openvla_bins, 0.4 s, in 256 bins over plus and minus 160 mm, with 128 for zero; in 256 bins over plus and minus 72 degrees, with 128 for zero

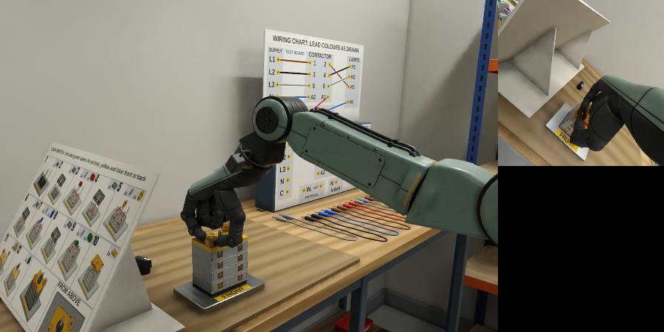R -65 140 728, -2 98 19, -80 -13 59, 15, tips 22 32 129, 23 81 131, 8 53 89, -13 49 79. Base. Camera 399, 2 -98 -19

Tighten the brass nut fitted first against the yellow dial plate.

130 109 132 128 120 127 35 128 128 128 128 128 128 128 128 128 128 128 128 128 128 128
